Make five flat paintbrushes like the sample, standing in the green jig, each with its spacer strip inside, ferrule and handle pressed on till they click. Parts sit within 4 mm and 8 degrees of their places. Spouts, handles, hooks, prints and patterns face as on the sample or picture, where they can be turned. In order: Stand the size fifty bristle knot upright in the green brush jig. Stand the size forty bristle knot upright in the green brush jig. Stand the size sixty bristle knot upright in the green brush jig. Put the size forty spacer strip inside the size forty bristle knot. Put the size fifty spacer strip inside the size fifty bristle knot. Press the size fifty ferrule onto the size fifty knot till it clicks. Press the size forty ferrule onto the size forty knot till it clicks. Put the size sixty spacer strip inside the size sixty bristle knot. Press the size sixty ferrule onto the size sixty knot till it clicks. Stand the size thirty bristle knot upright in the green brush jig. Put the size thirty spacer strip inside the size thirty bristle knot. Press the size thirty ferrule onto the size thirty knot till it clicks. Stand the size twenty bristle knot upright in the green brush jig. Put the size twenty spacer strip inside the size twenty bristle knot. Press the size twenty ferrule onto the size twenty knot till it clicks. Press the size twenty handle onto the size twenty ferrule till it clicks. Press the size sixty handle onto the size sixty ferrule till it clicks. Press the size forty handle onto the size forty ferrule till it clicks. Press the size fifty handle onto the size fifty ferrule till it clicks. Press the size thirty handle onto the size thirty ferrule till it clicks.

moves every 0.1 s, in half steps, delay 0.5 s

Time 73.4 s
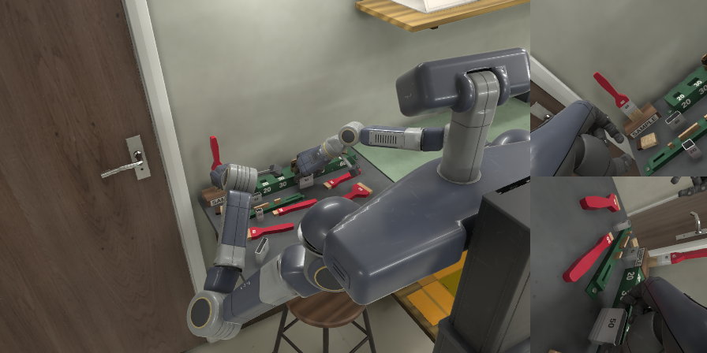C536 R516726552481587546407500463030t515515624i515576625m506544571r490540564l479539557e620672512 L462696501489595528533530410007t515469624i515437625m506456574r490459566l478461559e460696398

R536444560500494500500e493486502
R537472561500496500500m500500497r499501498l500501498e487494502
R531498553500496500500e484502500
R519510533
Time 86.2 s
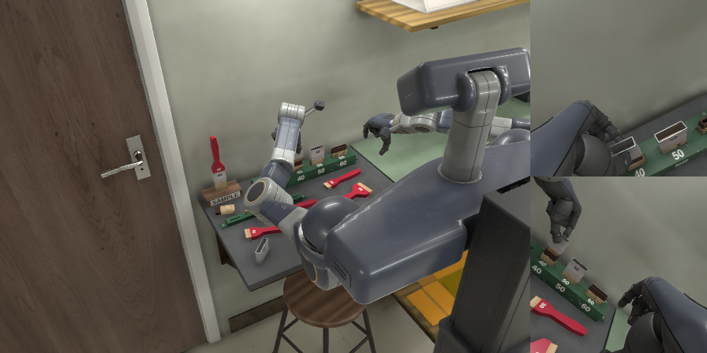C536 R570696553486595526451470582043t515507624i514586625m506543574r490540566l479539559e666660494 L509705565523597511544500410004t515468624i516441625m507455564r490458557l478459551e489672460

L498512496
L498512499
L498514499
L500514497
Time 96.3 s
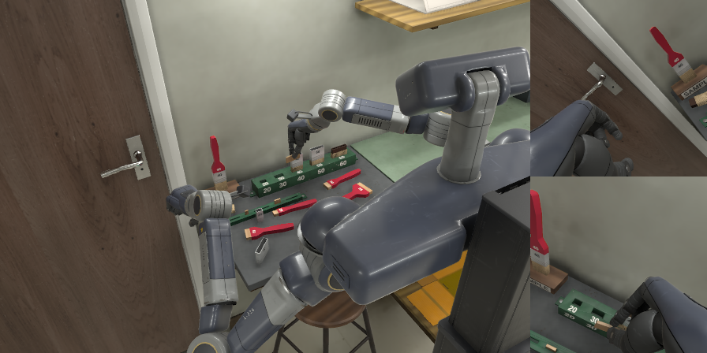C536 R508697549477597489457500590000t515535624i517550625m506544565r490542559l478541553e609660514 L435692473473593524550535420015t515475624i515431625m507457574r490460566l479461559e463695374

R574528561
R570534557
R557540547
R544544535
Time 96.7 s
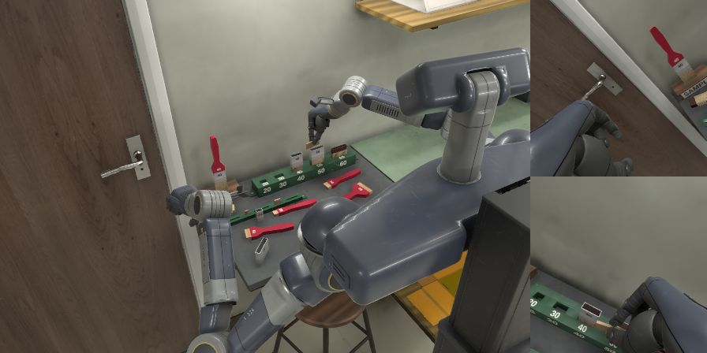C536 R525695564477597489457500590000t515536624i517550625m506544565r490542559l478541553e620661514 L435691473473593524550535420015t515475624i515431625m507457574r490460566l479461559e463695374

R527534521
R512522508
R504510501
R501502498
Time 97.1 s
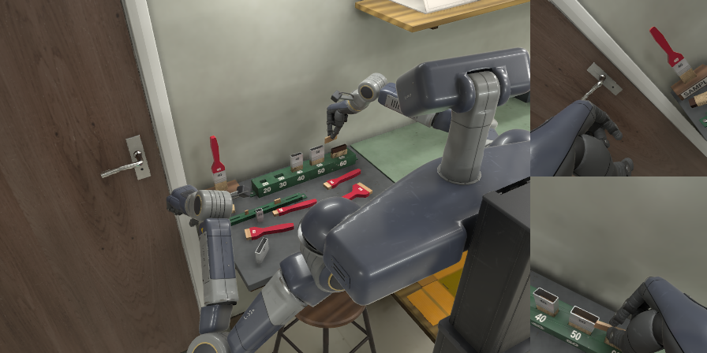C536 R541701578477597489457500590000t515536624i517550625m506544565r490542559l478541553e627665513 L436691473473593524550535420015t515475624i515431625m507457574r490460566l479461559e463695374

hold
hold
hold
hold
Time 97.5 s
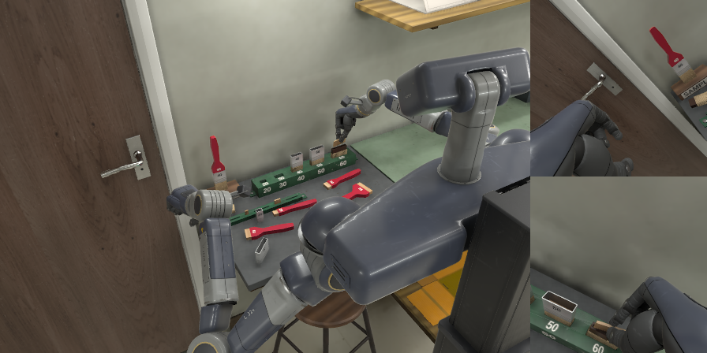C536 R547709583477597489457500590000t515536624i517550625m506544565r490542559l478541553e628669511 L436691473473593524550535420015t515475624i515431625m507457574r490460566l479461559e463695374

hold
R500498497
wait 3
R501498498498508499500
R503500500497514497500e493486505
R503500500495516496500
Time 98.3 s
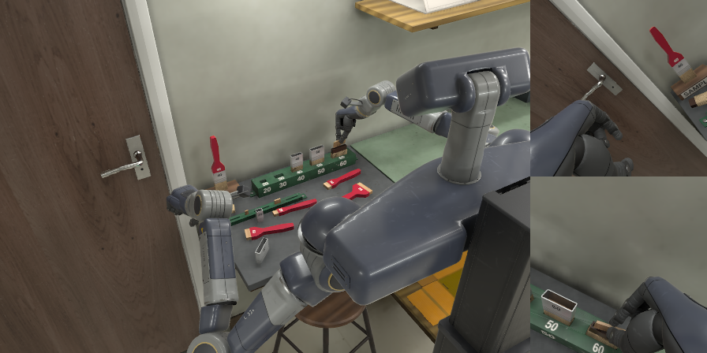C536 R547709583477597489457500590000t515536624i517550625m506544565r490542559l478541553e628670511 L436691473473593524550535420015t515475624i515431625m507457574r490460566l479461559e463695374

R503500500495516496500
R500502500498510499500
R501506498500504500500
R501512498
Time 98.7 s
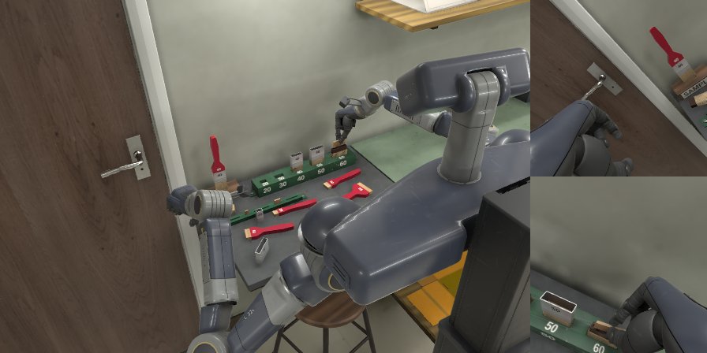C536 R547709583477597489460501592000t515536624i517550625m506544565r490542559l478541553e628669512 L436691473473593524550535420015t515475624i515431625m507457574r490460566l479461559e463695374

R501516498
hold
hold
hold
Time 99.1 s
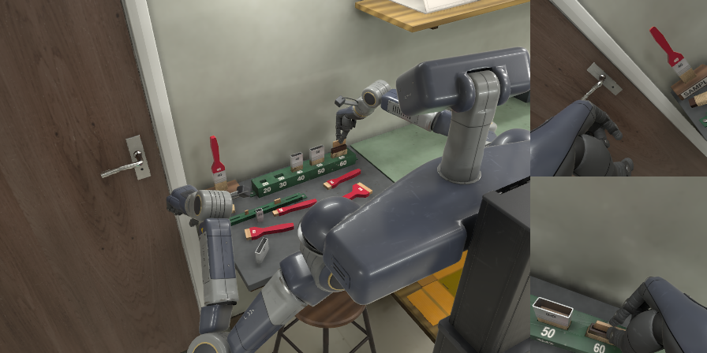C536 R547710584478597489469504595000t515536624i517550625m506544565r490542559l478541553e626667512 L436692473473593524550535420015t515475624i515431625m507457574r490460566l479461559e463695374

R501508498t503516495i501489496m500500502l500500501
R501514498t504527489i504478489m500500501
R503522497t505535482i506469482m500500499r499501499l501500500
R503526497i507469482m500500498r499501498l500501498
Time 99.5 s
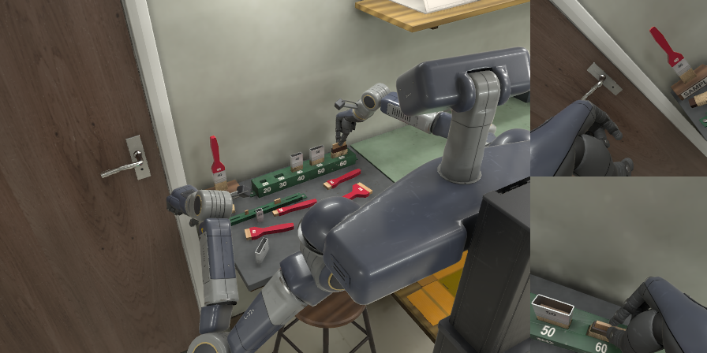C536 R547712584478597489469504595000t515536624i517550625m506544565r490542559l478541553e626668512 L436691473473593524550535420015t515475624i515431625m507457574r490460566l479461559e463695374

R501524498t506533483i507468481m500500497
R503526497i507467481r500501498
hold
R501526498t504532484i507466480
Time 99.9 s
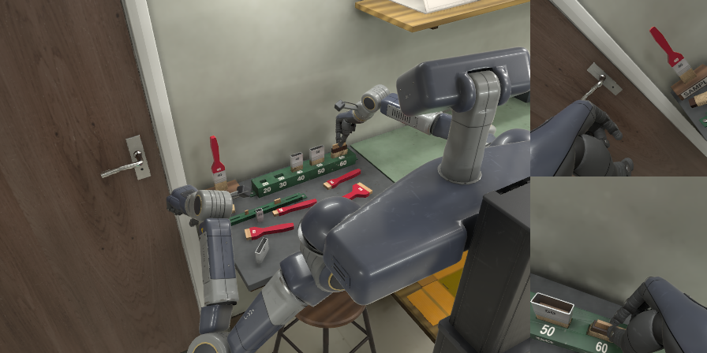C536 R547714584478597489469504595000t515538624i517551625m506544566r490542559l478541554e626669512 L436691473473593524550535420015t515475624i515431625m507457574r490460566l479461559e463695374

hold
hold
R503520497
R503514497t503525489i505473486
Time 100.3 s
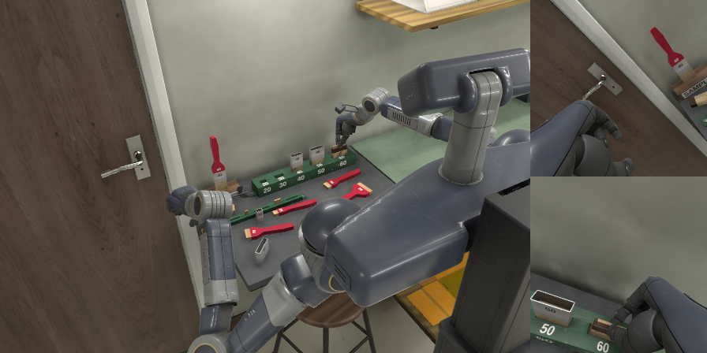C536 R547715584477597490469502595000t515539623i517551625m506544563r490543556l478542552e626670511 L436691472473593524550535421015t515475624i515431625m507457574r490460566l479461559e463695374

R503508497t501509497i502490496
R503502497t500499500i500501500
Rt500498500i499502500
Rt500497500i499503500
R503500497t500496500i499504500
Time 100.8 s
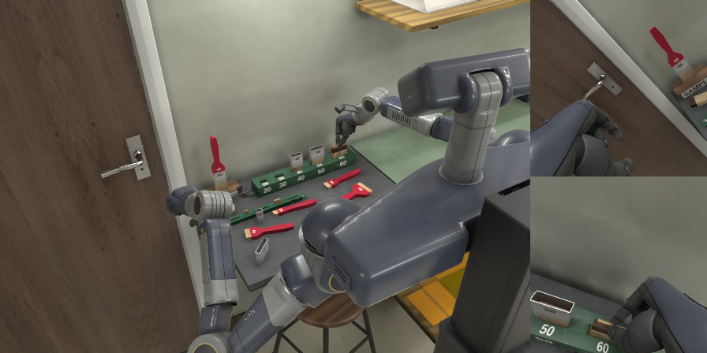C536 R547715584477597490469503595000t515539623i517551625m506544563r490543556l478542551e626670512 L436691473473593524550535420015t515475624i515431625m507457574r490460566l479461559e463695374

Rt500494500i499509499m500500502r500498503l501498503
Rt500494501i499509500m500499507r500499503l500499503
Rt500497500i499505500m500499505r500498506l501498505
Rt500502500r500499504l500499503
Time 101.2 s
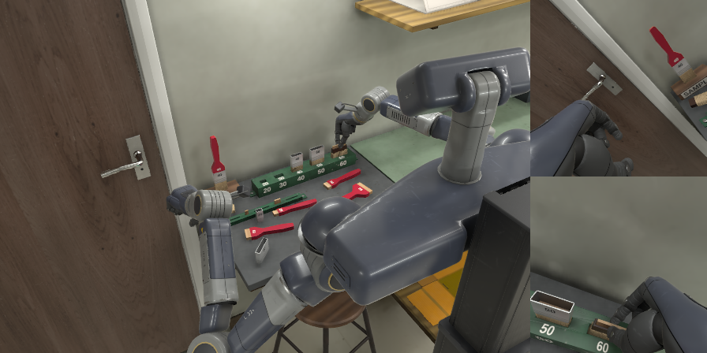C536 R547715584478597489469504595000t515536624i517553626m506544563r490543556l478542551e626670512 L435692473473593524550535420015t515475624i515431625m507457574r490460566l479461559e463695374

Rt500503500i500499500m500500502l500500502
Rr500500502l500500502
Rm500500502r500500502l501499502
Rm500500502r500500502l501499502
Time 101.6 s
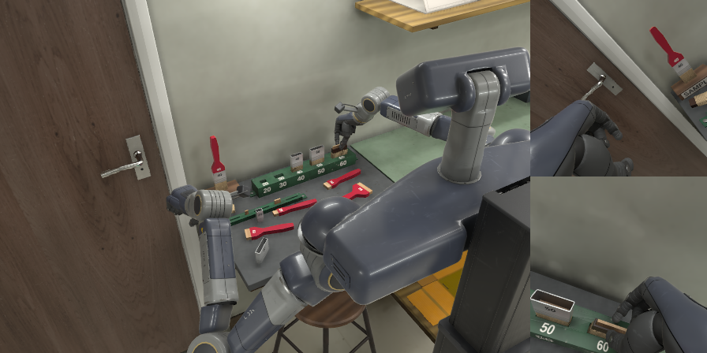C536 R547715584478597489469504595007t515531624i516560625m506544566r490542559l478540554e626670512 L435691473473593524550535420015t515475624i515431625m507457574r490460566l479461559e463695374

R501498498t500498500i500502500m500500502r500500502
R501490498m500500502
R500480497m500500502e499484504
R493468486500498500500m500500502
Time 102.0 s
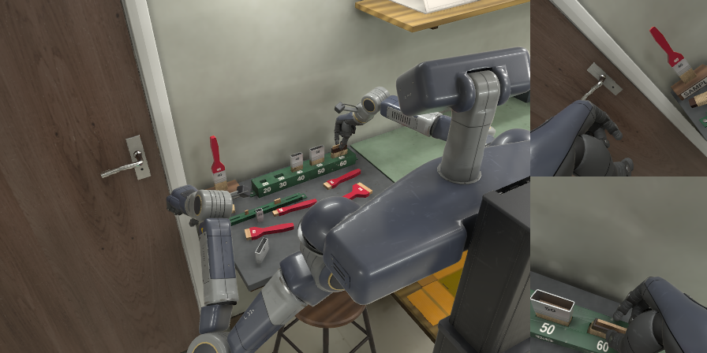C536 R547715584478597489469504595005t515532624i516561625m507543570r490541563l478540557e626670511 L436691473473593524550535420015t515475624i515431625m507457574r490460566l479461559e463695374

R485462471501494498500t500495500i499505500
R471470448503488497500t500494500i499505500
R456482428504482498500
R448490416504480498500t500498500i500502500e500500500
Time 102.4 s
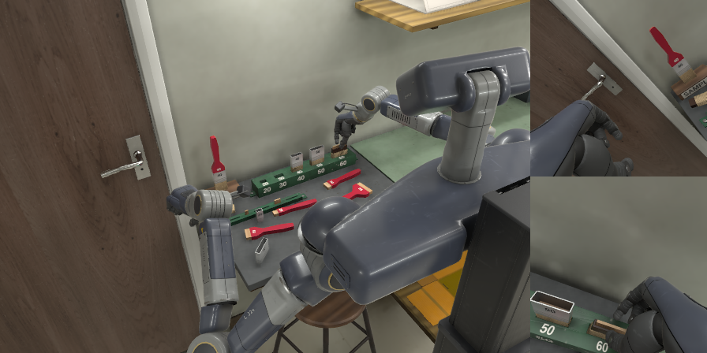C536 R547714584478597489469504595007t515531624i516563625m507543573r490541566l479539559e626670512 L436691473473593524550535420015t515475624i515431625m507457574r490460566l479461559e463695374

R447494412504480495500e493496502
R446496409504480495500e487498502
R445498408504478495500e479500503
R445500411504478495500e473500503
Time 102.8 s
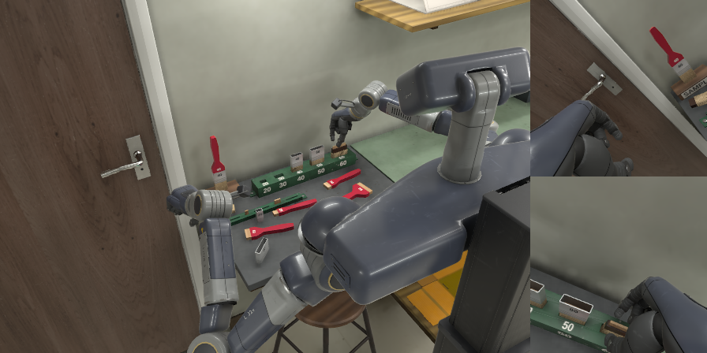C536 R542707575480597489463503593014t515526624i515567625m507543574r490541566l479539559e627667512 L436691473473593524550535420015t515475624i515431625m507457574r490460566l479461559e463695374

R445500411505480497500e470500504
R445500411505478497500e465496504
R445502411503478497500e458496503
R448502410503480497500e452500501
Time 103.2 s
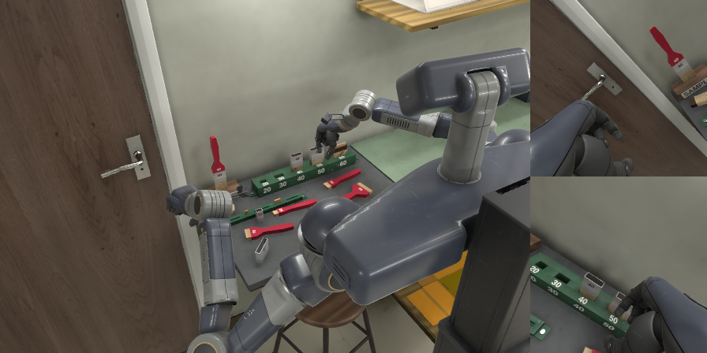C536 R530706556484598490449501586016t515525624i515568625m507543574r490541566l479539559e627666512 L436691473473593524550535420015t515475624i515431625m507457574r490460566l479461559e463695374

R448504410505480497500e448498500
R445504411505478497500e442498497
R445506411505478497500e439496495
R448508410505480497500e438496492
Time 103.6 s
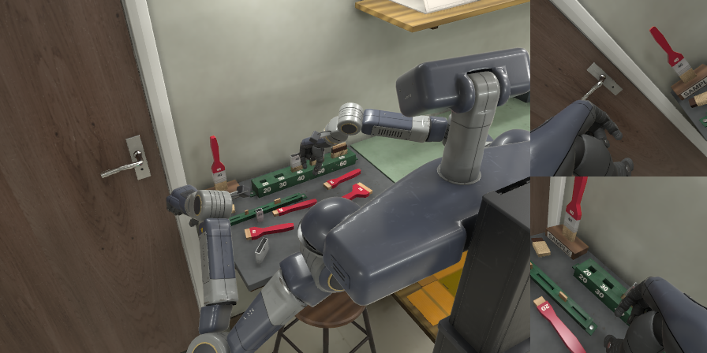C536 R517707536489599492435499576016t515525624i515568625m507543574r490541566l479539559e620666513 L435691473473593524550535420015t515475624i515431625m507457574r490460566l479461559e463695374

R448508410504480495500e434498488
R447510412503478497500e432498484
R447514412504478498500e433500479
R448516413505480497500e428502473
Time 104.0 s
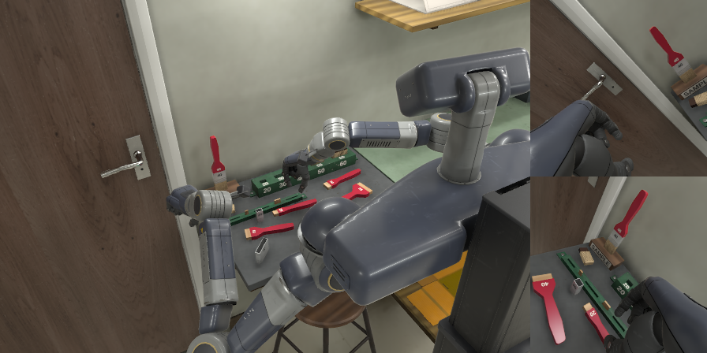C536 R505708516493600494424499565016t515525624i515568625m507543574r490541566l479539559e609665513 L435692473473593524550535420015t515475624i515431625m507457574r490460566l479461559e463695374

R451520416505480497500e430504468
R459528428504482498500e444508470
R470532445503488500500e458512475
R485526469501494498500
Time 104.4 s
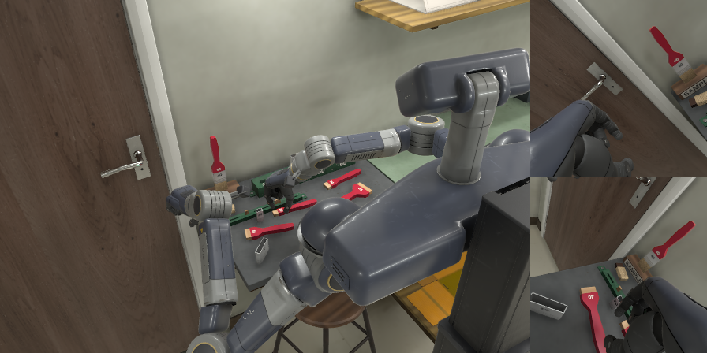C536 R492710496497600496414499551016t515525624i515568625m507543574r490541566l479539559e594664511 L435692473473593524550535420015t515475624i515431625m507457574r490460566l479461559e463695374

R496518489500496500500
R501508498
hold
hold
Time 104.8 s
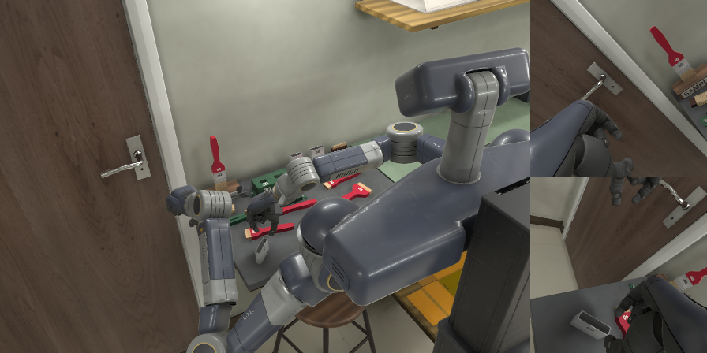C536 R482716479500600500408500539016t515525624i515568625m507543574r490541566l479539559e579665504 L435692473473593524550535420015t515475624i515431625m507457574r490460566l479461559e463695374

hold
R503504500
R503508500
R503516500
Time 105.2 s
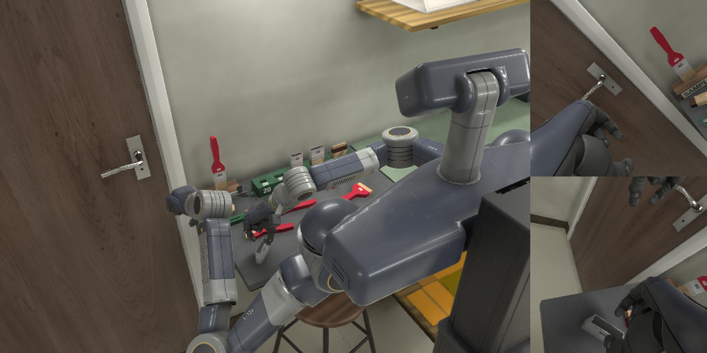C536 R480720477500600500407500536016t515525624i515568625m507543574r490541566l479539559e576667502 L435692473473593524550535420015t515475624i515431625m507457574r490460566l479461559e463695374

R504522498
R504524498
R503520500t500504500i500496500
R503514500t500505500
R503508500t500505500i500495500
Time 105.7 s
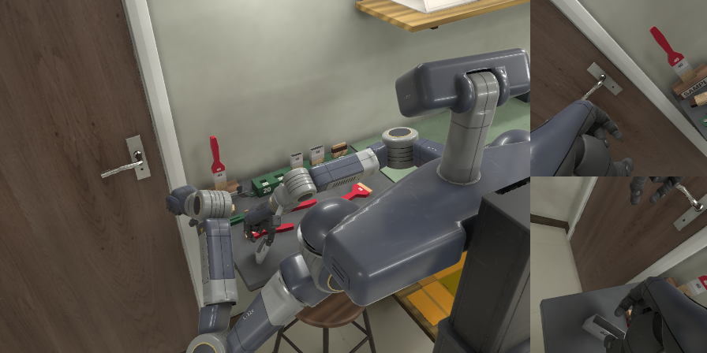C536 R480722477500600500407500536016t515525624i515568625m507543574r490541566l479539559e576668502 L435692473473593524550535420015t515475624i515431625m507457574r490460566l479461559e463695374

R503504500t500504500i500495500
Rt500504500i500495500
Ri500495500
Rt500504500i501495500
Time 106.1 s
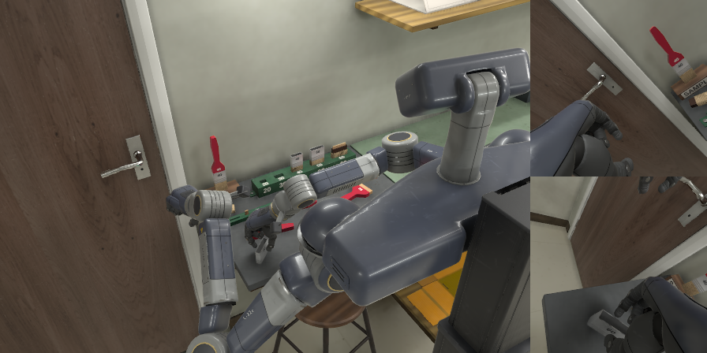C536 R481726477500600500407500536013t515527624i515566625m507543574r490541566l479539559e577671501 L435692473473593524550535420015t515475624i515431625m507457574r490460566l479461559e463695374

Rt500502499i500497499
Rt501507498i501494498m500500498r500500499l500501499
Rt501511496i502490496m500500497r500500497l501500497
Ri502490496m500500497l501500497
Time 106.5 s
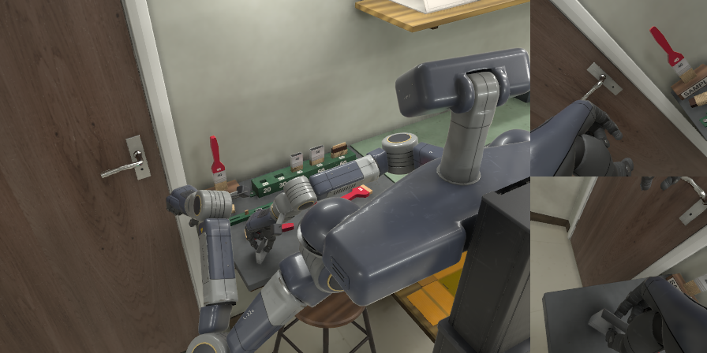C536 R481727477500600500407500536005t515532624i515561626m507543574r490541566l479539559e577672501 L435692473473593524550535420015t515475624i515431625m507457574r490460566l479461559e463695374

R503498500t501511497i502489496m500500497r500500497l501501497
Rm500500497r500500497l501501497
Rm500500497
Rm500500497r500500497l500500498
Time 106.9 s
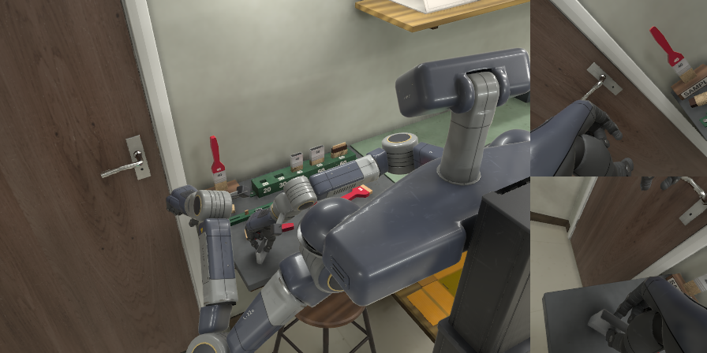C536 R481727477500600500407500536004t515533624i516559626m507543573r490541565l479539559e577672501 L435692473473593524550535420015t515475624i515431625m507457574r490460566l479461559e463695374

hold
R503500500m500500497r500501497l500500498
R503494500t501510497i501490497m500500497l500501498
R503484500i501491497m500500497
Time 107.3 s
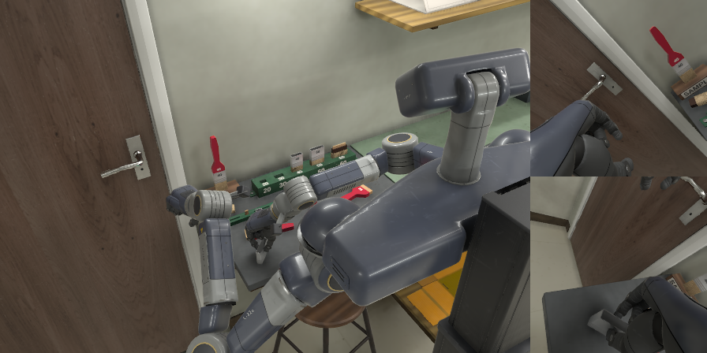C536 R481727477500600500407500536003t515533624i516559625m507544569r490541561l479540554e577672501 L435692473473593524550535420015t515475624i515431625m507457574r490460566l479461559e463695374

R506470505500502500500t501509498m500501498r499501499e502480507
R512454513500504500500l500501499e508472512
R524446531500508500500t501508498i501492498m500501499r500501499e521476518
R535446554500512500500r500501499e536474526
R546452569500516500500
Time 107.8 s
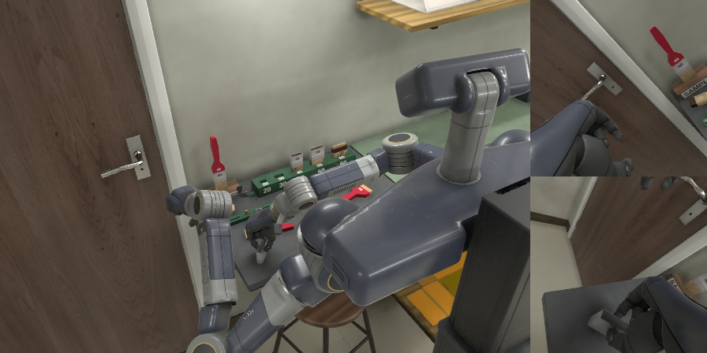C536 R481727477500600500407500536003t515533624i516559625m507544565r490541557l479540552e577671501 L435692473473593524550535420015t515475624i515431625m507457574r490460566l479461559e463695374

R551458576500518500500
R554464581500518500500
R555470584500516500500e558488521
R555476584500516500500e558486518
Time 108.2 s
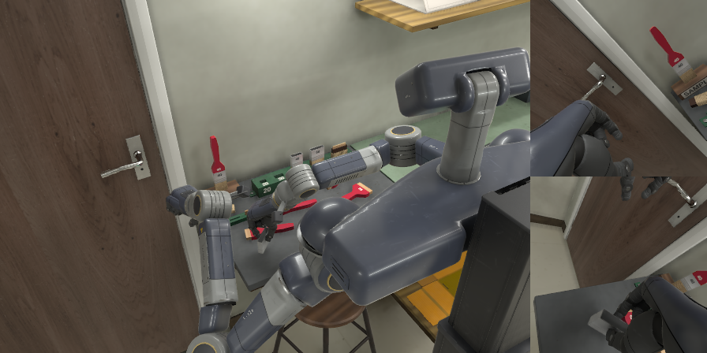C536 R483718481500600500408500540004t515533624i516559625m507545563r490542556l478541551e579667504 L435692473473593524550535420015t515475624i515431625m507457574r490460566l479461559e463695374

R556478585500518500500e556490514
R558482586500518500500e556492511
R558484586500518500500e553492509
R556486588501518498500e546496505
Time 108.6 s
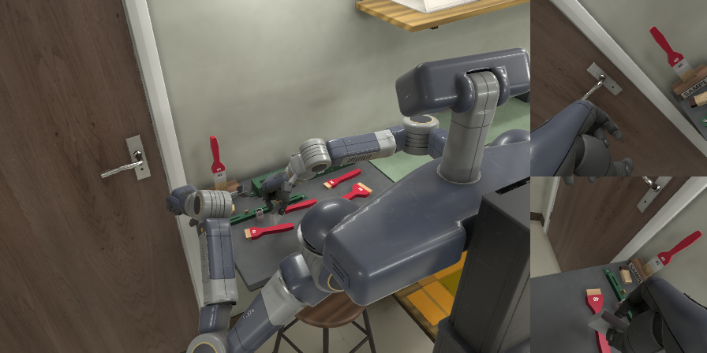C536 R494709498500600500414500551004t515533624i516559626m507545563r490543556l478542550e592663510 L435692473473593524550535420015t515475624i515431625m507457574r490460566l479461559e463695374

R556488588501518498500e543498502
R556490585500518500500e541498501
R558492586502518501500e538494501
R558494586503518500500
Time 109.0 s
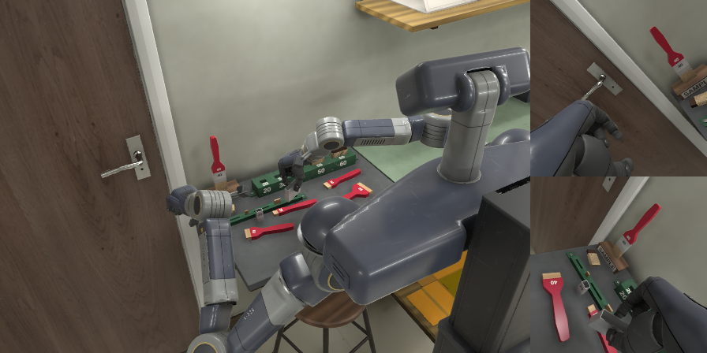C536 R506704517500600500422500562004t515533624i516559626m507545563r490543556l478542550e605660514 L435692473473593524550535420015t515475624i515431625m507457574r490460566l479461559e463695374

R558496586500518500500
R558496586500518500500
R556498585500516500500e517494499
R558500586502518501500
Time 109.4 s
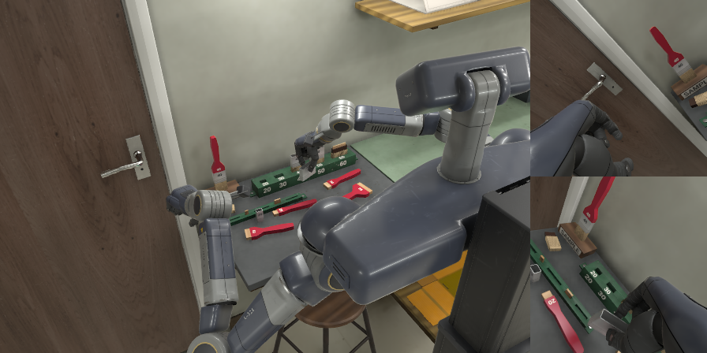C536 R518701537500600500431500573004t515533624i516559626m507545563r490543556l478542550e615660514 L435692473473593524550535420015t515475624i515431625m507457574r490460566l479461559e463695374

R558502586503518500500
R553506580501516498500
R543512566500514500500
R530514545502510501500
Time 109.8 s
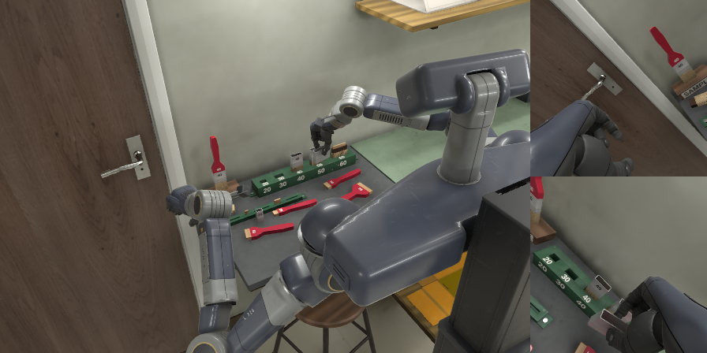C536 R531701557500600500442500581004t515533624i516559626m507545563r490543556l478542550e622660514 L435691473473593524550535420015t515475624i515431625m507457574r490460566l479461559e463696374

R517514523
R509508508
R503502500
R501500498500502500500
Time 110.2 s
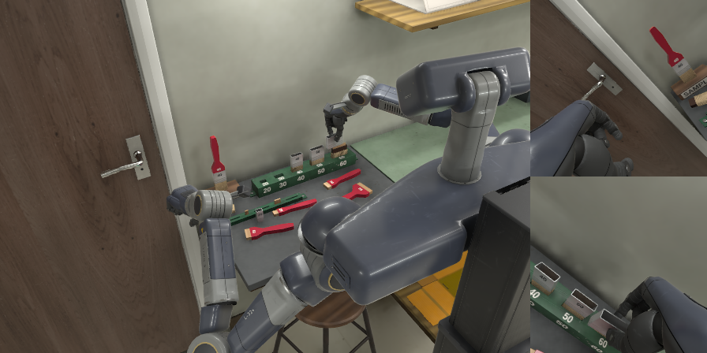C536 R543701576500600500453500588004t515533624i516559626m507545563r490543556l478542550e624659514 L436692473473593524550535420015t515475624i515431625m507457574r490460566l479461559e463695374

Re496492502
hold
hold
hold
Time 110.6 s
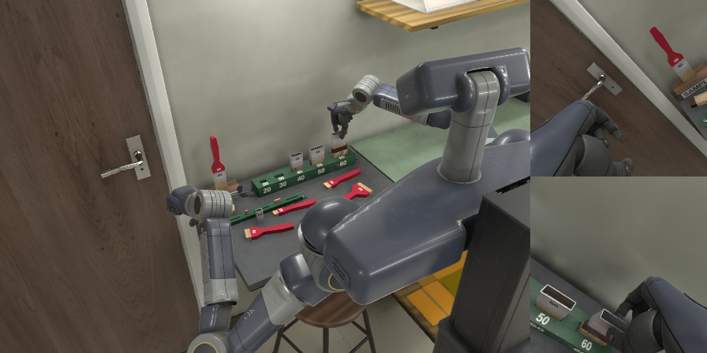C536 R547705583500600501457499590004t515533624i516559626m507545563r490543556l478542550e623661514 L436692473473593524550535420015t515475624i515431625m507457574r490460566l479461559e463695374

R500500497
R500504497503502500500
R500512497
R503518497
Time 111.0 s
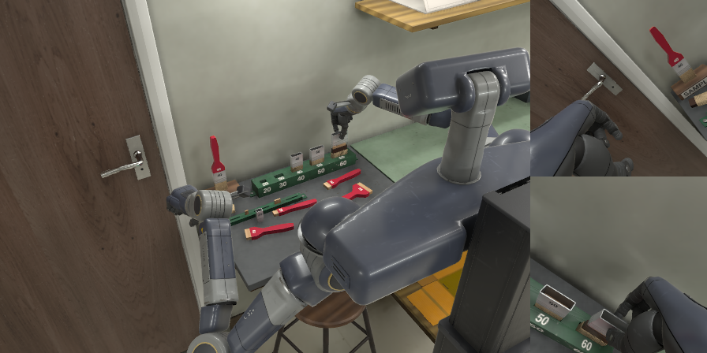C536 R547705583500600501458499591004t515533624i516559626m507545563r490543556l478542550e623660514 L436692473473593524550535420015t515475624i515431625m507457574r490460566l479461559e463695374

R501516498
R501512498
R501512498
R501514498
R501514498
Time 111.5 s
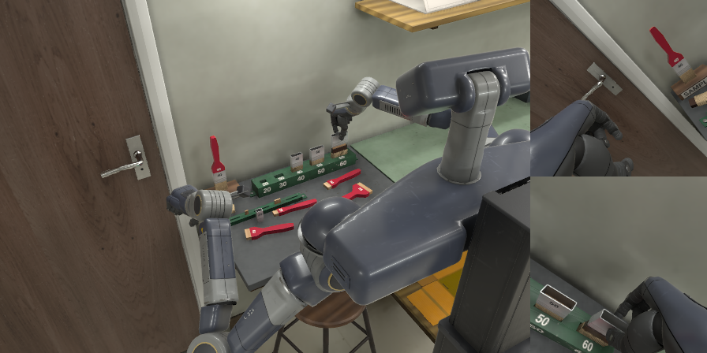C536 R547706583500600502459498591004t515533624i516559626m507545563r490543556l478542550e623661514 L436691473473593524550535420015t515475624i515431625m507457574r490460566l479461559e463695374

R503514497
R503508497
hold
hold
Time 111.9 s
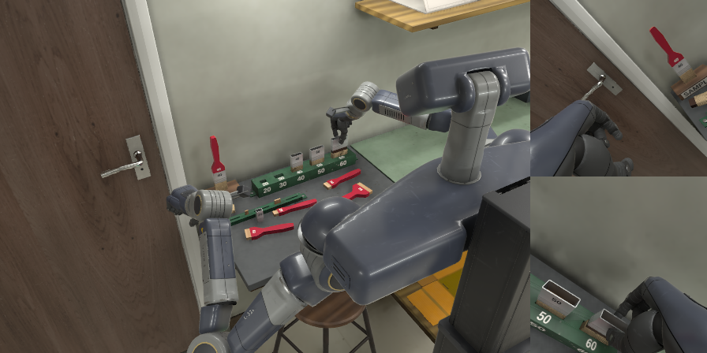C536 R547710583500600502459499591004t515533624i516559626m507545563r490543556l478542550e623663513 L436692473473593524550535420015t515475624i515431625m507457574r490460566l479461559e463695374

R501506498t503511497i502489496m500500501r500500501l500500501
R501512498t504522492i504479491m500500502l500500502
R501522498t505532485i506469484
R501532498t505533484i506468483m499500500l501500500
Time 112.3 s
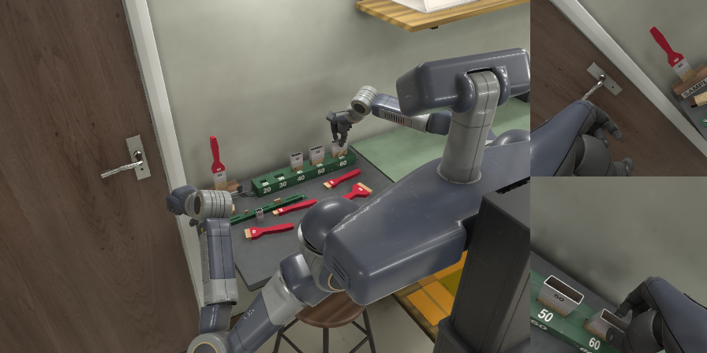C536 R547712583500600502459498591004t515533624i516559626m507545563r490543556l478542550e623664513 L436691473473593524550535420015t515475624i515431625m507457574r490460566l479461559e463695374

R501536498r500500499
R504540498t504532485m500500499
Rm500500499l500500499
R504538498
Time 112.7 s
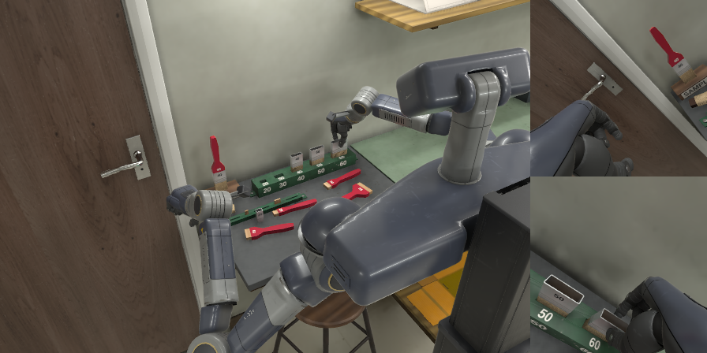C536 R547713583500600502459498591003t516534624i517558625m507545564r490543557l478542552e623665513 L436691473473593524550535420015t515475624i515431625m507457574r490460566l479461559e463695374

hold
hold
R504528498
R504520498t503524490i505475489
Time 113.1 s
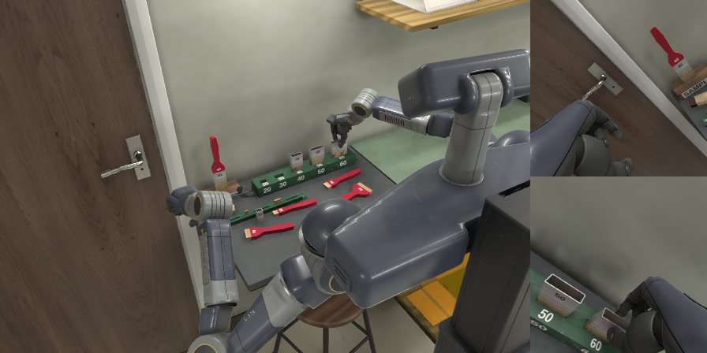C536 R547714583499600504458496591002t515535623i516558625m506545564r490543556l479542551e623666513 L436691472473593524550535421015t515475624i515431625m507457574r490460566l479461559e463695374

R504510498t501509497i502491497e497494503
R503504497t500499500i500501500
R503502497t500498500i500502500
Rt500498500i499503500
Rt500498500
hold
